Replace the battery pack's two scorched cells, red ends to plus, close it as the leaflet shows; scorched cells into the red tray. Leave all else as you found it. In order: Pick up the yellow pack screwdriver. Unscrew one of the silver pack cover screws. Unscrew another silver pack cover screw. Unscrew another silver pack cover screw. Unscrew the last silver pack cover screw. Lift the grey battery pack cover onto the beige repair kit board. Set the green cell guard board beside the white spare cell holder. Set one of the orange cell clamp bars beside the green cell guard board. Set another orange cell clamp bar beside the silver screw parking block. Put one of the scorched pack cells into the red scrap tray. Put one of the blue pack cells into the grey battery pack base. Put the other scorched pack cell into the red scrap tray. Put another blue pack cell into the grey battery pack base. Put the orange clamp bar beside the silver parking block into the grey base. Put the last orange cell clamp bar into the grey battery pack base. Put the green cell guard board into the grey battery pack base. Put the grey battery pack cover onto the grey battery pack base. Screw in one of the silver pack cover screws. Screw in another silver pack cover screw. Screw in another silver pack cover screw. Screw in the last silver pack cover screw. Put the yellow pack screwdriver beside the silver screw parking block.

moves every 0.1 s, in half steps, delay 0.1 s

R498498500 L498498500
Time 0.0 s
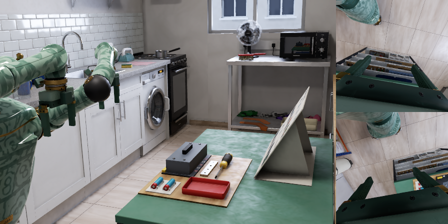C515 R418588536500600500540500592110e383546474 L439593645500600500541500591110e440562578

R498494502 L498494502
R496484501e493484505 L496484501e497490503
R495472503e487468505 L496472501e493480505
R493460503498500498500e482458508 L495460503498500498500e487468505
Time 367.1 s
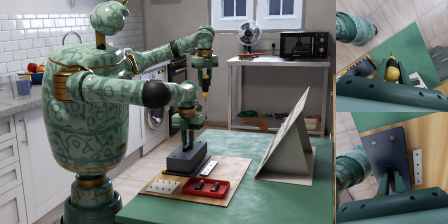C515 R519629603501600500593499463016e491561536 L542581673499600507593498537029e512544734

R498498498
R500498498
R502498498
R502500500
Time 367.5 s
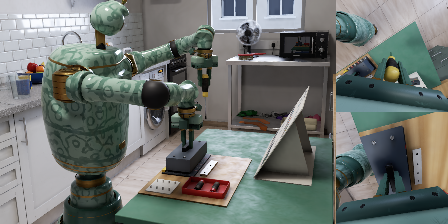C515 R519629602501600500593499463016e491561536 L542581674499600507593498537029e512544734

R502500502
R499498504
R498498502
R498500502
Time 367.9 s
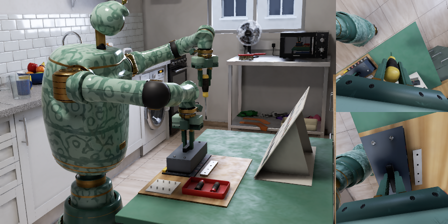C515 R519629602501600500593499463016e491561536 L542581673499600507593498537029e512544734

R498502500
R498504500
R498506500
R498506500
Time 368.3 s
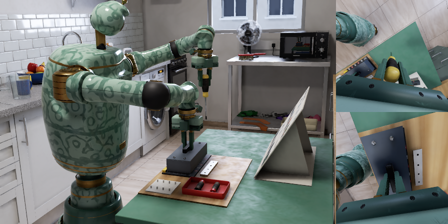C515 R519630602501600500593499463016e491562536 L542581674499600507593498537029e512544734

hold
R500500500
R500500500
hold
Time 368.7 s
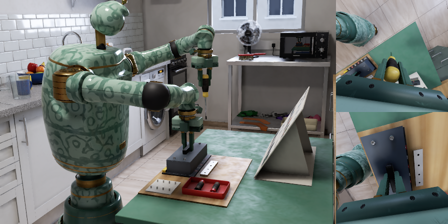C515 R519631602501600500593499463016e491562536 L542581674499600507593498537029e512544734

hold
R498500502502500500521 L492500472
R498498502 L486502440
R500484498 L481502410
R499464496500500498514 L476504393500500502500
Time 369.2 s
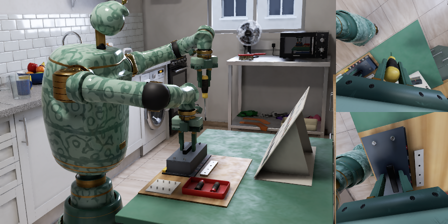C515 R519631603500600501593500463037e491563536 L541581667499600507593498537029e515544729

R492452482 L474504386
R486450460 L474504386500498502500
R476460429 L474504386
R468472401 L475506390
